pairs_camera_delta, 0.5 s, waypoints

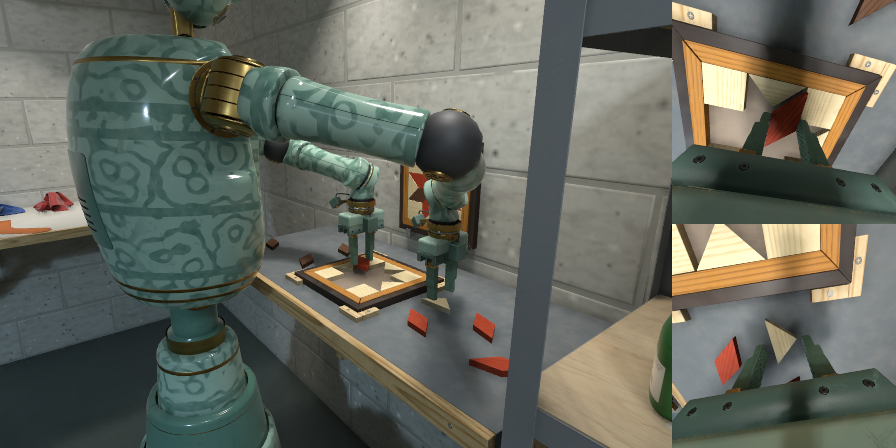R 223 139 897, 2 96 27, 76 -19 62, 50. L 65 85 1072, 2 96 26, 82 -17 55, 38. Base. Camera 1275, -2 -96 -26

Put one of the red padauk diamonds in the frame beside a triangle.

R: position x=+0 y=+12 z=+3 rotation rx=+0.1 ry=+0.0 rz=+0.0 | L: position x=+0 y=+10 z=+3 grip=-2 | base forward=+0 left=+0 turn_left=+0.0
